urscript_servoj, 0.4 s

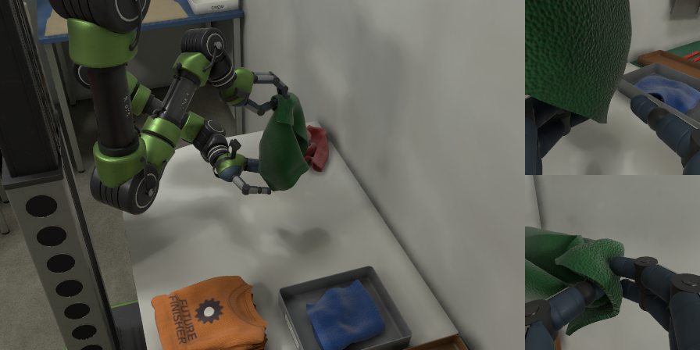R joints -47 -10 131 -23 -105 33, 450 -24 410, 91 0 -42, 41 14 90, 0, tips 0 -7 141, 12 6 143, -12 10 145. L joints -20 -11 69 99 -65 -28, 413 -67 181, 71 -69 -13, -70 -72 0, 30, tips 0 24 145, 12 -24 146, -12 -24 146. Torso joints 837. Base. Camera 61 -1103 1152, 23 72 -65, 95 -30 0
servoj([-0.8143, -0.1791, 2.2886, -0.3999, -1.8337, 0.5708]) # right
rq_move(255) # right
set_thumb([0.000, -0.007, 0.141]) # right
set_index([0.012, 0.006, 0.143]) # right
set_middle([-0.012, 0.010, 0.145]) # right
servoj([-0.3549, -0.1859, 1.1977, 1.7322, -1.1368, -0.4840]) # left
rq_move(193) # left
set_thumb([0.000, 0.024, 0.145]) # left
set_index([0.012, -0.024, 0.146]) # left
set_middle([-0.012, -0.024, 0.146]) # left
set_torso([0.837])
set_base([0.000, 0.000, 0.0000])

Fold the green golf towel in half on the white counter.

set_thumb([0.000, 0.014, 0.129]) # right
set_index([0.012, -0.010, 0.135]) # right
set_middle([-0.012, -0.011, 0.135]) # right
servoj([-0.3568, -0.1694, 1.1861, 1.7255, -1.1388, -0.4795]) # left
rq_move(185) # left
set_thumb([0.000, 0.027, 0.146]) # left
set_index([0.012, -0.025, 0.147]) # left
set_middle([-0.012, -0.025, 0.147]) # left
